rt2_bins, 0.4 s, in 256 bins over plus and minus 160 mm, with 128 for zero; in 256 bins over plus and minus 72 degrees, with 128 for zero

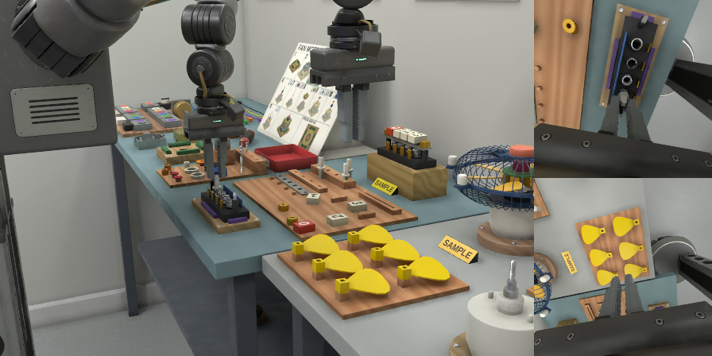R 450 -351 1073, 0 0 -100, -100 -7 0, 8. L 331 30 930, 0 0 -100, -100 -8 0, 13. Base. Camera 69 -1175 1274, 28 92 -28, 95 -30 -3

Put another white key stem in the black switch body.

0 128 128 128 128 128 128 234 170 130 161 128 128 128 214 128 128 128
